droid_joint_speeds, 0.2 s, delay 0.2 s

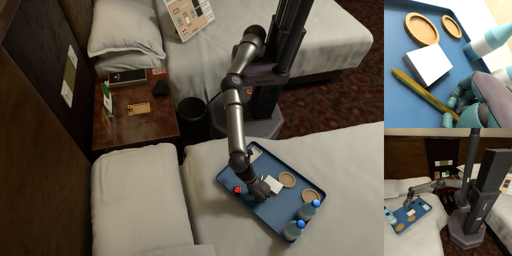R joints -60 96 73 25 -38 59 -85, 163 713 528, 4 14 -99, -88 47 3, 0, tips 17 35 106, 19 56 108, 6 43 70, -10 41 62, -21 40 56. Torso joints 434. Base. Camera 476 1063 1546, -5 -59 -80, -100 10 -1

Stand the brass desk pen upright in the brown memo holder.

[0.12, -0.17, -0.03, 0.20, 0.01, 0.04, 0.12, 1.00, 0.000, 0.000, 0.000, 0.000, 0.000, 0.000, 0.000, 0.000, 0.000, 0.000, 0.000, 0.000, 0.000, 0.000, 0.000, 0.000, 0.000, 0.000, 0.00]
